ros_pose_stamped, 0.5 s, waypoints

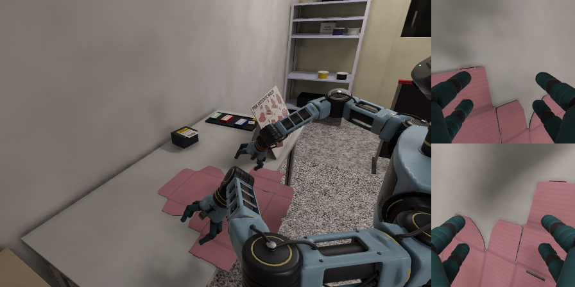R 617 -167 910, 55 -24 -80, -83 -25 -49, 83, tips 19 -50 131, 19 50 131, -19 51 131, -19 -50 131. L 577 262 908, 50 33 -80, 86 -12 50, 71, tips 19 44 131, 19 -43 131, -19 -44 131, -19 44 131. Base. Camera 201 662 1501, 51 -72 -48, -83 -56 -5
right_pose: {position: {x: 0.6170, y: -0.1671, z: 0.9103}, orientation: {x: -0.729, y: 0.607, z: -0.304, w: 0.085}}
right_gripper: {position: 0.0833}
right_thumb: {thumb_x: 0.0186, thumb_y: -0.0496, thumb_z: 0.1313}
right_index: {index_x: 0.0186, index_y: 0.0499, index_z: 0.1311}
right_middle: {middle_x: -0.0186, middle_y: 0.0508, middle_z: 0.1307}
right_ring: {ring_x: -0.0186, ring_y: -0.0496, ring_z: 0.1312}
left_pose: {position: {x: 0.5771, y: 0.2620, z: 0.9076}, orientation: {x: 0.678, y: 0.662, z: 0.312, w: 0.060}}
left_gripper: {position: 0.0708}
left_thumb: {thumb_x: 0.0186, thumb_y: 0.0436, thumb_z: 0.1314}
left_index: {index_x: 0.0186, index_y: -0.0434, index_z: 0.1314}
left_middle: {middle_x: -0.0186, middle_y: -0.0443, middle_z: 0.1312}
left_ring: {ring_x: -0.0186, ring_y: 0.0442, ring_z: 0.1313}
base: {forward: 0.0000, left: 0.0000, turn_left: 0.000}

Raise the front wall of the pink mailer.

right_pose: {position: {x: 0.6130, y: -0.1666, z: 0.9135}, orientation: {x: -0.729, y: 0.607, z: -0.306, w: 0.087}}
right_thumb: {thumb_x: 0.0186, thumb_y: -0.0494, thumb_z: 0.1319}
right_index: {index_x: 0.0186, index_y: 0.0496, index_z: 0.1319}
right_middle: {middle_x: -0.0186, middle_y: 0.0505, middle_z: 0.1307}
right_ring: {ring_x: -0.0186, ring_y: -0.0496, ring_z: 0.1319}
left_pose: {position: {x: 0.5732, y: 0.2623, z: 0.9102}, orientation: {x: 0.678, y: 0.660, z: 0.316, w: 0.065}}
left_gripper: {position: 0.0712}
left_thumb: {thumb_x: 0.0185, thumb_y: 0.0438, thumb_z: 0.1314}
left_index: {index_x: 0.0186, index_y: -0.0437, index_z: 0.1314}
left_middle: {middle_x: -0.0186, middle_y: -0.0440, middle_z: 0.1317}
left_ring: {ring_x: -0.0186, ring_y: 0.0445, ring_z: 0.1313}
